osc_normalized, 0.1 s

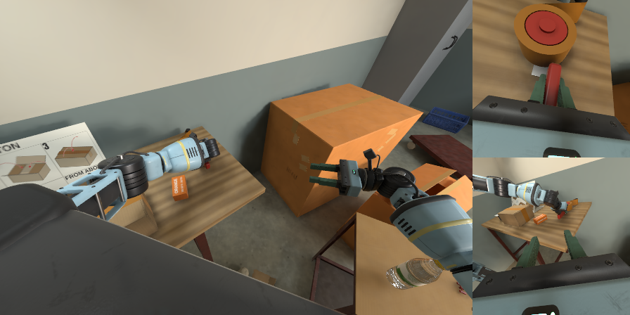R 543 -99 188, 3 98 -18, 100 -3 0, 50. L 648 405 23, 42 57 -71, 81 -59 1, 22. Base. Camera 112 26 611, 68 23 -69, 32 -95 0

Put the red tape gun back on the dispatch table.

[0.000, 0.000, 0.000, 0.000, 0.000, 0.000, 0.09, 0.000, 0.000, 0.000, 0.000, 0.000, 0.000, 0.24, 0.000, 0.000, 0.000]
